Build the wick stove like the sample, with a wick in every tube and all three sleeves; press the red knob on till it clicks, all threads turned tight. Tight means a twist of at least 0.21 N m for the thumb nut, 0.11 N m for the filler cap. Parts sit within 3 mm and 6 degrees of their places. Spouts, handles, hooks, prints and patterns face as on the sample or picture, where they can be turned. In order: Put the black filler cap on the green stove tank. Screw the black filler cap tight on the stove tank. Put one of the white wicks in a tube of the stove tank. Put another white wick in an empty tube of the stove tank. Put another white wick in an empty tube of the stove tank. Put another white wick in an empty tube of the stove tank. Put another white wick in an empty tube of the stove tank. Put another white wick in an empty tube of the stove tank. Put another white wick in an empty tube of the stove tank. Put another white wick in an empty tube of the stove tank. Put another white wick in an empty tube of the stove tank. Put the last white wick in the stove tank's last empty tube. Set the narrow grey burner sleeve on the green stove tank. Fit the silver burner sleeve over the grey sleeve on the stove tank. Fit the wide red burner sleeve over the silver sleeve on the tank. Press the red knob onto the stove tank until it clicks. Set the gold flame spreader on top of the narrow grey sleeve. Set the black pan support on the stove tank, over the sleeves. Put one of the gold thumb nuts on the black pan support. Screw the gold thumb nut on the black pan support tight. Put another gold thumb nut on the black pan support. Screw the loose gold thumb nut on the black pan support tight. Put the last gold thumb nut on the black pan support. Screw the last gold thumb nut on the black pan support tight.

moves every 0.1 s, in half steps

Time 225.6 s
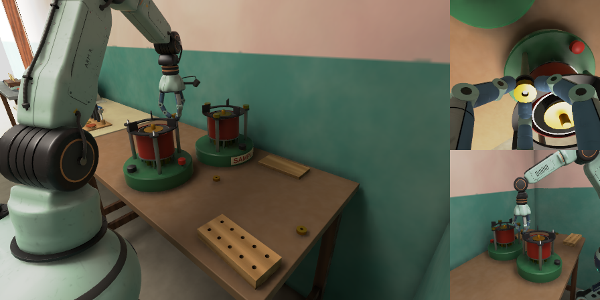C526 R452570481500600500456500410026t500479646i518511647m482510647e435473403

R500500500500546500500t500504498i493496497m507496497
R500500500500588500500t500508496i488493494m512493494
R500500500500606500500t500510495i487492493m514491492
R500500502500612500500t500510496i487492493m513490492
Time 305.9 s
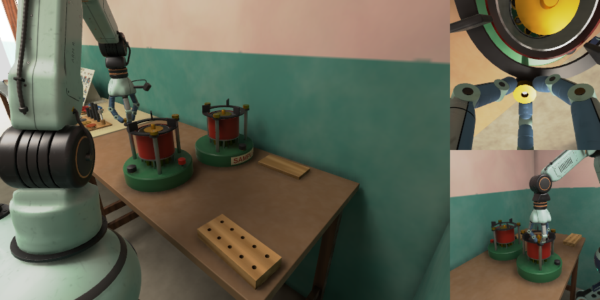C526 R411570469500600501443501418023t500481646i517509646m483511646e424466393

R500500500500612500500t500507497i490495495m509493495
R500500502500612500500t500508496i488494494m510492494
R500500502500612500500t500509496i487493494m512491494
R500498500500610500500t500510496i485492493m513491493
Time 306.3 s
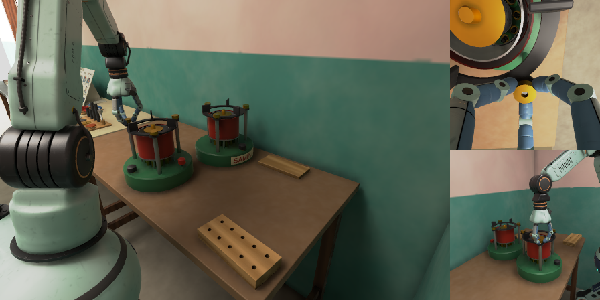C526 R411570469500600500401500488022t500481645i517509645m484510645e423466393

R500498500500612500500
R500500500500614500500m512490493
R500500500500612500500t500510495i486493492
R502500500502612500500
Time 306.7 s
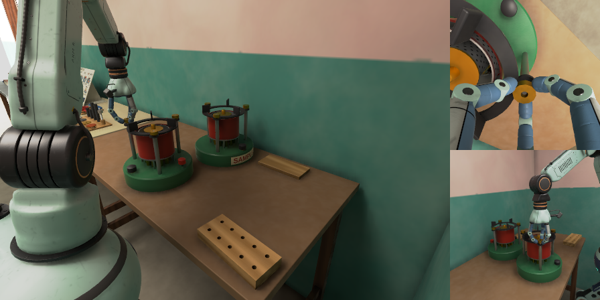C526 R411570469500600500424500565021t500481646i516509646m484510645e423466393

R502500500502612500500
R500498500500612502500
R500498500500612502500
R502500500500612500500
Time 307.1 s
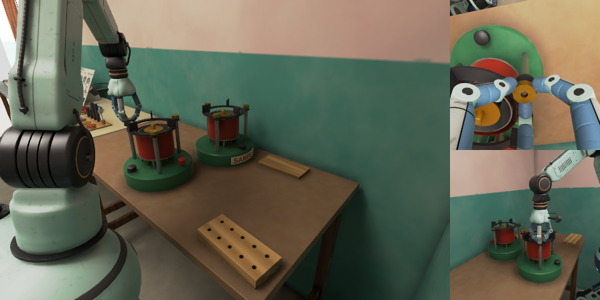C526 R411570469500600500499500600021t500481645i516509645m484510645e424466393

R500498500500610500500
R500498500500610500500
R500500498500612500500
R500498498500614500500
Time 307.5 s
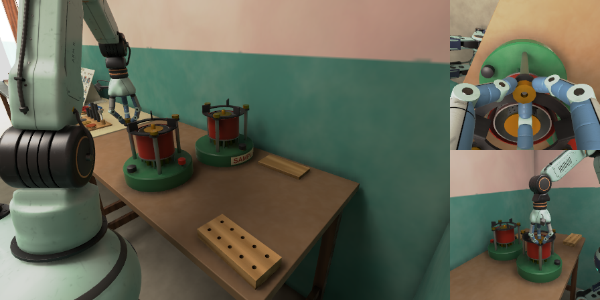C526 R411570469500600500573500568021t500481645i516509645m484510645e423466393

R500498498502612500500
R500500500502612500500
R500498500500612500500
R500498500500610500500
